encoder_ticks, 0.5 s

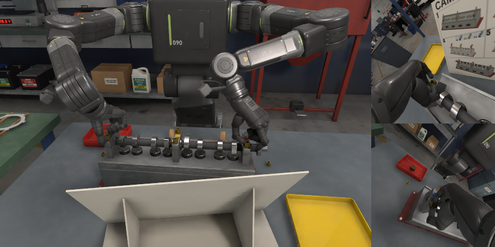R joints 92 23 -107 60 123 -105 -140, 472 -184 160, 0 1 -100, -100 8 0, 10, tips 17 29 106, 18 64 108, 7 43 74, -10 40 66, -21 39 60. L joints 93 37 -106 110 58 -99 130, 470 207 160, 1 -1 -100, -57 -82 0, 9, tips 18 -30 106, 18 -64 108, 6 -44 74, -10 -40 66, -22 -39 59. Torso joints 342. Base. Camera 1079 128 582, -86 -13 -50, -13 99 -2
3095,2312,832,2729,3451,856,454,10,17,29,106,18,64,108,7,43,74,-10,40,66,-21,39,60,3111,2468,845,3295,2709,920,3525,9,18,-30,106,18,-64,108,6,-44,74,-10,-40,66,-22,-39,59,342,0,0,2048

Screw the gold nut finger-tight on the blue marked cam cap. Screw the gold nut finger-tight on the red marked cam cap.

3125,2266,790,2799,3307,801,162,10,17,29,106,18,64,108,7,43,74,-10,40,66,-21,39,59,3160,2352,781,3122,2962,849,3830,9,18,-30,106,18,-64,108,6,-44,74,-10,-40,66,-21,-39,59,341,0,0,2048
